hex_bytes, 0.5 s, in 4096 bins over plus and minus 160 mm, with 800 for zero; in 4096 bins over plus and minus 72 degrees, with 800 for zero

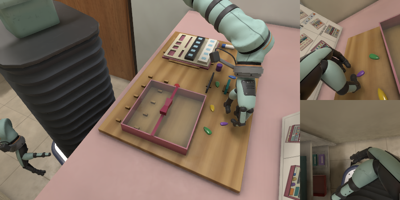R -427 704 311, 88 47 -3, -44 80 -41, 81, tips 13 -10 103, 18 89 104, 3 90 105. L 205 413 306, -19 98 -2, -13 0 99, 10, tips 14 -23 91, 15 -55 91, 5 -37 63. Base. Camera 1255, -2 74 67, 100 2 0

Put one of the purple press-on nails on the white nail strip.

8008008008008008000008008008008008008008008008008627FC8B87F980181CDE8800800800800800800800800800800800800
